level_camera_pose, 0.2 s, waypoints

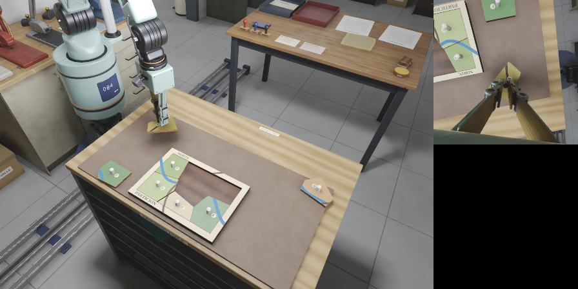R -205 771 890, -1 100 1, -61 -2 79, 14. Base. Camera 882, 1 72 70, 100 -1 0
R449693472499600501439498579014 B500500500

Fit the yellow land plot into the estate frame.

R453693465500600500416500554000
